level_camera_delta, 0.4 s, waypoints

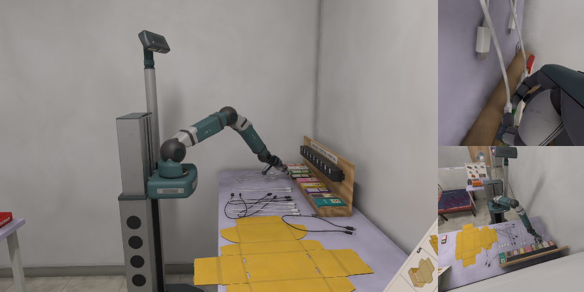R 414 538 1748, 80 59 -8, 10 0 99, 2, tips 18 34 106, 20 58 107, 7 45 62. Base. Camera 580, -1 20 98, 100 3 0

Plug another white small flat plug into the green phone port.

R503499500500499500498t502519489i503483489m500500501 B500500500
